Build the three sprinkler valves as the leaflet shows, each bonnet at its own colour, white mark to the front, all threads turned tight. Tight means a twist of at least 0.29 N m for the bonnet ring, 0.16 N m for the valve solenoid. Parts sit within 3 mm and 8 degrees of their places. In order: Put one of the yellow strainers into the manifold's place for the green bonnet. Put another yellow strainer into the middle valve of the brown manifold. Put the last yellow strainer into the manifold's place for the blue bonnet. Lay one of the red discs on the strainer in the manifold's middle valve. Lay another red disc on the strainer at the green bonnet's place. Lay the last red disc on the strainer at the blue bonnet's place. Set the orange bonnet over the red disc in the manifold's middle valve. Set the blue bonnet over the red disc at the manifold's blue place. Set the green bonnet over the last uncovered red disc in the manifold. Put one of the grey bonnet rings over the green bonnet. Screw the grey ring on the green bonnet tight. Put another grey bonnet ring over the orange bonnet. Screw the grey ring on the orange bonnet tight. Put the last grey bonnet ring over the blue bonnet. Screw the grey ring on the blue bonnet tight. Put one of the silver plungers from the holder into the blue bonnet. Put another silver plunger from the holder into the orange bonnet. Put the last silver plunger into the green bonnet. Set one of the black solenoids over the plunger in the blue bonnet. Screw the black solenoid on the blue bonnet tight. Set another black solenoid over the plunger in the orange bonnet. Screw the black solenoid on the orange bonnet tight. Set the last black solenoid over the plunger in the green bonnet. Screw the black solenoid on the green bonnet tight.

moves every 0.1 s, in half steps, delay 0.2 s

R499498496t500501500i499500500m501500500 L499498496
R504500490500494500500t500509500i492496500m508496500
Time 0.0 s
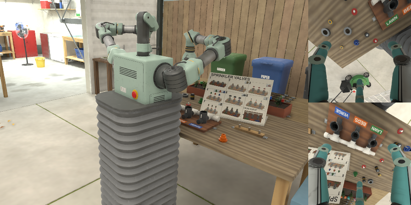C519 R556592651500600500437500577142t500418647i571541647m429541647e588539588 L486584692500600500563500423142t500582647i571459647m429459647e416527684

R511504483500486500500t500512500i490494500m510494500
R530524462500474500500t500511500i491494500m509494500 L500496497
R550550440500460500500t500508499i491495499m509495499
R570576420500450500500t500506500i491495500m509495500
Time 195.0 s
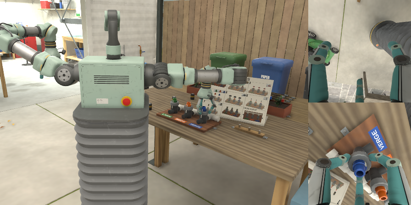C519 R579640618499600500407499537051t500466646i529516646m470517646e601569552 L357584611500600500600500503142t500582647i571459647m429459647e321527551

R499496499500538500500
R497496497500534500500i469488486m525479486
R497496497500528500500
R499496496500496500500i467491485m523478486
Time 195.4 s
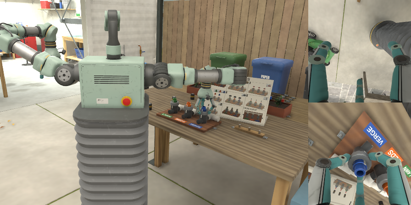C519 R579640618500600500417500556051t500466646i531514646m473518646e601569552 L358584611500600500600500503142t500582647i571459647m429459647e321527551

hold
Ri466492485m522476486
hold
hold
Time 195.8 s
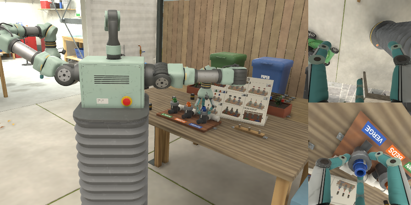C519 R579640618500600499417500556051t500467646i531515646m472518646e601569552 L358584611500600500600500503142t500582647i571459647m429459647e321527551

Rt500518494i475492490m519483491
Rt500506499i491497498m507494498
Rt500499500i501500500m499500500
Rt500498500i502501500m498501500
R499498499t500497500i502502500m497501500
Rt500496500i503502500m497501500
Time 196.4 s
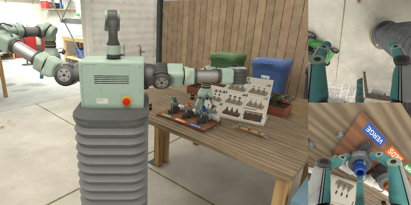C519 R579639618500600500417500556055t500464646i532516646m470519646e601569552 L357584611500600500600500503142t500582647i571459647m429459647e321527551

Rt500495500i503504500m495502500
hold
Rm497501500
hold
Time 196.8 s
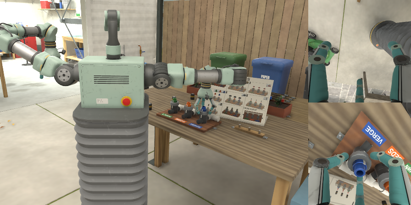C519 R579640618500600500417500556064t500460646i535519646m465521646e601569552 L357584611500600500600500503142t500582647i571459647m429459647e321527551

R500494497
R499474496
R501448496501500499500t500504500i497499500m503498500
R504410493t500511500i490495500m510494500
R514386489t500511500m510494500
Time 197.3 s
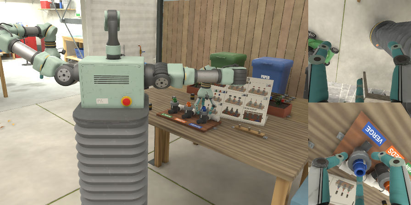C519 R579638618500600500417500556066t500459646i536520646m464521646e601568552 L357584611500600500600500503142t500582647i571459647m429459647e321527551

R544390473t500511500i490495500m510494500
R578418457t500507500i494496500m506496500
R615462437t500506498i493496498m508496497
R636498427t500502500i499499500m502499500
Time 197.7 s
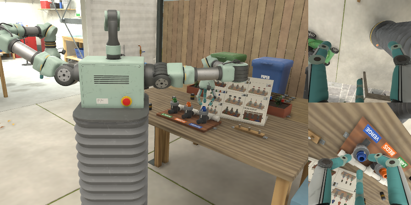C519 R583621616500600500417500556042t500472646i525515646m475515647e601558546 L357584611500600500600500503142t500582647i571459647m429459647e321527551

R648522422t500503501i497498501m503498501
R652532423t500504499i494497498m506496498e492478455
R652536423t500514494i481489491m518489491
R650538422t500502499i498499499m503498499
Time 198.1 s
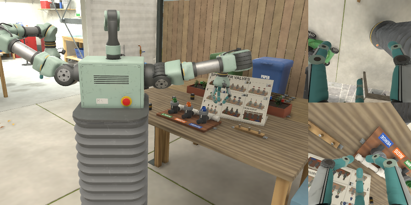C519 R605621605500600500417500556033t500476646i522512646m479512647e599546536 L357584611500600500600500503142t500582647i571459647m429459647e321527551

R649540420t500506498i493496497m507496497
R648544422t500493504i509505505m490506505
R639558427501500499500i507504504
R623574434t500494503m492505504
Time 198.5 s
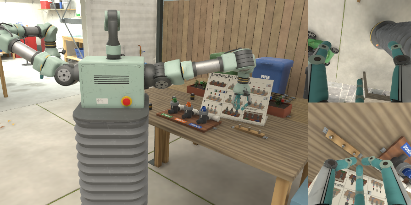C519 R631627593499600500417499556014t500483644i513507642m488506643e599548534 L358584611500600500600500503142t500582647i571459647m429459647e321527551

R592584451
R558584468
R527566485
R510544493
